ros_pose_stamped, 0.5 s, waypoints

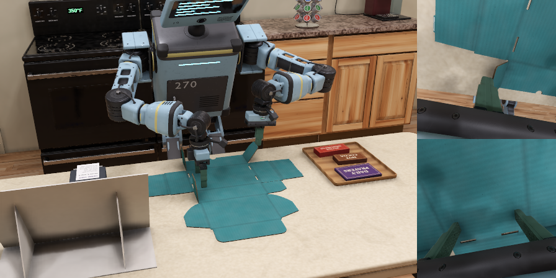R 550 -76 755, 0 0 -100, 100 1 0, 100. L 427 176 810, 1 -8 -100, 1 -100 8, 0. Base. Camera 2013 -328 1559, -90 17 -40, 20 98 -3
right_pose: {position: {x: 0.5501, y: -0.0758, z: 0.7547}, orientation: {x: 0.705, y: 0.709, z: 0.000, w: 0.000}}
right_gripper: {position: 0.0999}
left_pose: {position: {x: 0.4274, y: 0.1755, z: 0.8103}, orientation: {x: 0.999, y: 0.006, z: 0.004, w: 0.042}}
left_gripper: {position: 0.0000}
base: {forward: 0.0000, left: 0.0000, turn_left: 0.000}

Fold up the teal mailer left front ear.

right_pose: {position: {x: 0.5500, y: -0.0756, z: 0.7358}, orientation: {x: 0.707, y: 0.707, z: 0.003, w: 0.001}}
right_gripper: {position: 0.1000}
left_pose: {position: {x: 0.4308, y: 0.1065, z: 0.8088}, orientation: {x: 0.985, y: 0.006, z: 0.004, w: 0.175}}
left_gripper: {position: 0.0004}
base: {forward: 0.0000, left: -0.0001, turn_left: 0.000}
